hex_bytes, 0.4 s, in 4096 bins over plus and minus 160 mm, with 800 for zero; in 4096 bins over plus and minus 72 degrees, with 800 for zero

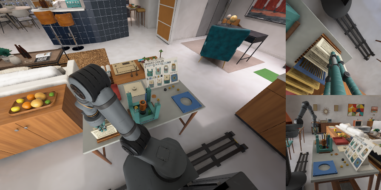R -273 689 307, 0 100 0, 37 0 -93, 11. Base. Camera 853, 0 74 67, 100 0 0

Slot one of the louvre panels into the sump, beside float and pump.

7F580D34B7F87F7801FF1800800800
